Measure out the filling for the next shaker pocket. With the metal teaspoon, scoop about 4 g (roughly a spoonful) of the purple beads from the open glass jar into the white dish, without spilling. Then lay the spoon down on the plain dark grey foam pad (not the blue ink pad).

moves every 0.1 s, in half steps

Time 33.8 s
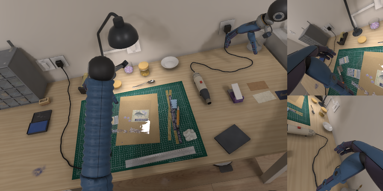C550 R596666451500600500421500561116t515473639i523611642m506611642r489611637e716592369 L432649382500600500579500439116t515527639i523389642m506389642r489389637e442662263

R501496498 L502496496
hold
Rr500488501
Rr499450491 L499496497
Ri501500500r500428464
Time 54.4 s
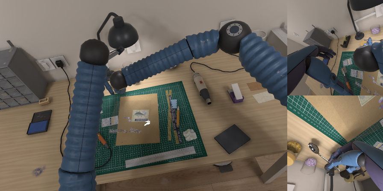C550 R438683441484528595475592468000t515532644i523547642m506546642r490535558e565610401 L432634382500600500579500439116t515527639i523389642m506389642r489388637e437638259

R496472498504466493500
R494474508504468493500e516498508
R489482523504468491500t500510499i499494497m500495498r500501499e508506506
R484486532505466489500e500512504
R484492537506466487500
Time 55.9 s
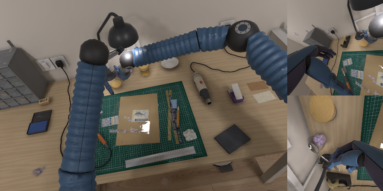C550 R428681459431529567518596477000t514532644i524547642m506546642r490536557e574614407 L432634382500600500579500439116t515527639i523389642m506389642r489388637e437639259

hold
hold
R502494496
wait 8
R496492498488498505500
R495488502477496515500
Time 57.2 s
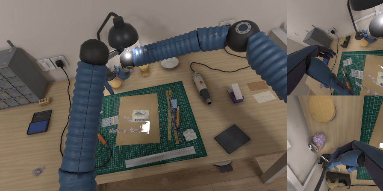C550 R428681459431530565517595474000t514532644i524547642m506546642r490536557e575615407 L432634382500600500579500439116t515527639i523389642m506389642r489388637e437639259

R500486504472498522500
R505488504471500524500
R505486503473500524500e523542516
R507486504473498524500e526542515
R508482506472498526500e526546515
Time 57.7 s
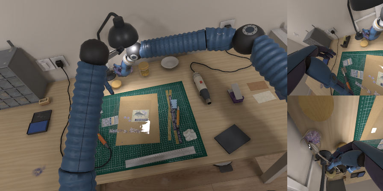C550 R428678460424531557498587450000t514532644i524547642m506546642r490536557e584623412 L432633382500600500579500439116t515527639i523389642m506389642r489388637e437638258

R512486508472500526500
R511484510472500526500
R511486510473498524500
R513488511473498524500
R514488511473500524500e517560506
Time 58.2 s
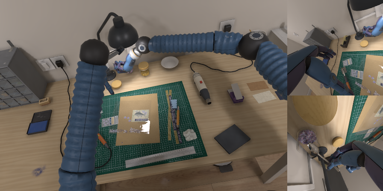C550 R430676463418527550482570431000t514532644i524546642m506546642r490536557e593635416 L432634382500600500579500439116t515527639i523389642m506389642r489388637e437639258

R515490514472500526500e518562504
R515490514472500526500e513568502
R515498514472500526500e509576500
R514496516474500525500e504584495
R517504515475500524500e502590492
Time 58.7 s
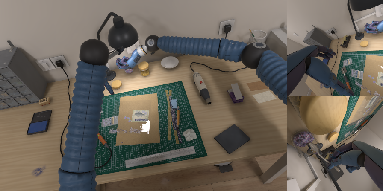C550 R434674467412519543467541415000t514532644i524546642m506546642r490536557e599651417 L432634382500600500579500439116t515527639i523389642m506389642r489388637e437639258

R514506511476498522500e497588488
R512506508483500516500e493570488
R505512503494500508500e487548489
R501508498502500501500t501511500i498494497m500494497e486524493
R500508496507500495500e485508495
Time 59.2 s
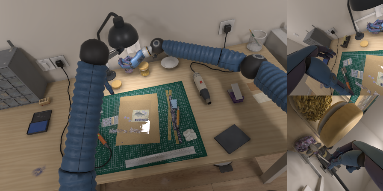C550 R436677470410515541464527411000t514532644i523546642m506547643r490536557e601664415 L432633382500600500579500439116t515527639i523389642m506389642r489388637e437639258

R497506492514500489500e485488499
R495502491519500485500
R494504490523500480500
R494504490524500478500
R495504488524500478500
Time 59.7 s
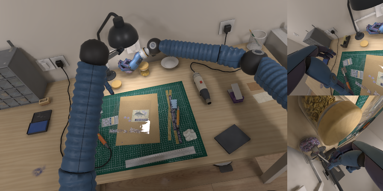C550 R435680468412520544469546417000t514532644i523546642m507547643r490536557e599657416 L432634382500600500579500439116t515527639i523389642m506389642r489388637e437639258

R495506488525500476500e474462498
R494506490524500478500e472460498
R495504491523500480500
R497508492523500480500
R497506492520502481500
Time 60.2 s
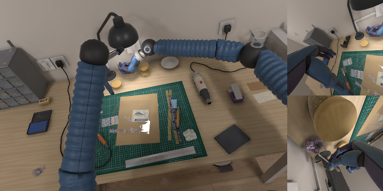C550 R434684467417526549480568430000t514532644i523546642m507546643r490536557e596646416 L432634382500600500579500439116t515527639i523389642m506389642r489388637e437639258

R496504494516502486500
R496502494515500487500
R499498493512500488500
R497496492512500490500
R495494491512500488500
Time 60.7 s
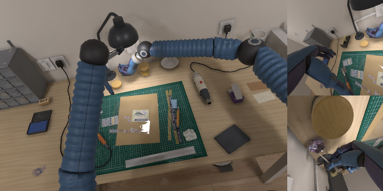C550 R433685466420529553488579439000t515532644i523547642m507546642r490536557e593641416 L432634382500600500579500439116t515527639i523389642m506389642r489388637e437638258

R493494488515500487500e466478492
R491494487519500485500
R491496487520500483500
R492500485520500483500
R492500485520500483500
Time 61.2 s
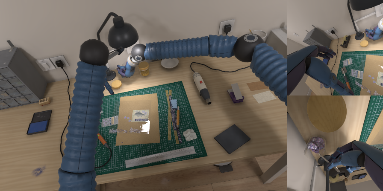C550 R431686464424530557500588453000t515532644i523547642m507546643r490536557e587634414 L432634382500600500579500439116t515527639i523389642m506389642r489388637e437638258

R493500488520502483500
R493500488522502482500
R491500487522500482500
R491502487520500481500e453484482
R495502488518500482500
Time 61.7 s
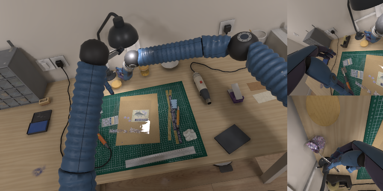C550 R429687462428531563513594469000t515532644i523547642m507546642r490536557e579629411 L432634382500600500579500439116t515527639i523389642m506389642r489388637e437638258

R495498488516500486500
R495498491514502489500t502511499m499494496
R495492491513502491500
R498490495512500488500
R500490496512500488500
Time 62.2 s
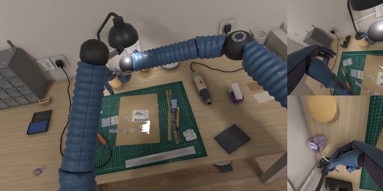C550 R428687460433530567525595482000t515532644i523547642m506545642r490536557e573625408 L432634382500600500579500439116t515527639i523389642m506389642r489388637e437638258

R498488495515500487500
R500490496516500486500
R499490497512500490500
hold
hold
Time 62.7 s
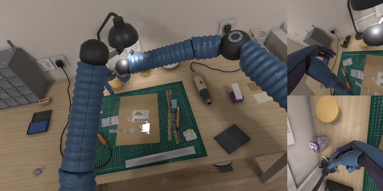C550 R428686460435529570534594492000t515532644i523547642m506545642r490536557e570623406 L432634382500600500579500439116t515527639i523389642m506389642r489388637e437638259

hold
R502496496
hold
Rt500511499i499494497m500495497
R501494498503502499500
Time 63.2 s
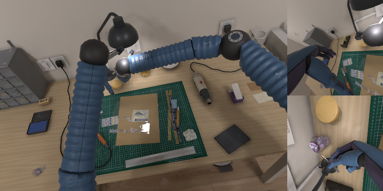C550 R428686460435529570534594492000t515532644i523547642m506545642r490536557e570623406 L432634382500600500579500439116t515527639i523389642m506389642r489388637e437638258

hold
R499492497504502495500
R499490497508502493500
R500486496511504492500
R504486495511504492500
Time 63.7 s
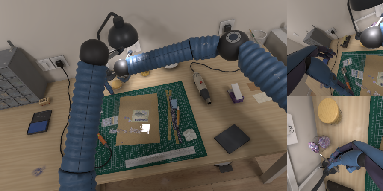C550 R428685460437528573537593496000t515532644i524547642m507546642r490536557e567621405 L432634382500600500579500439116t515527639i523389642m506389642r489388637e437638259

R514486489511504492500e483488489
R525488481508504493500e497490496
R537484474506504496500e517492506
R549486468503504499500e531492513
R558488468500504500500e535488515
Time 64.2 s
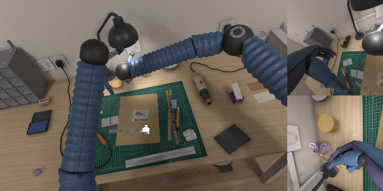C550 R436682456442526577542591501000t515532644i524547642m507546642r490536557e572616406 L432633382500600500579500439116t515527639i523389642m506389642r489388637e437638258

R561490472500504500500e543492517
R566488479500504500500m499496498e545492517
R572494484500504500500e548498519
R573494491e557500519
R575494497500502500500e558498517
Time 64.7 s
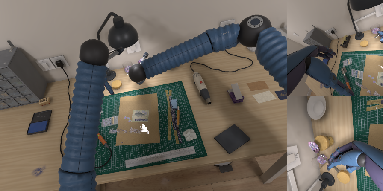C550 R453681451444526579542591500000t515532644i524547642m506546642r490536557e587612411 L432634382500600500579500439116t515527639i523389642m506389642r489388637e437638258

R577496497499504497500
R580496496
R576496499500504500500
R570500503
R561506507499502502500
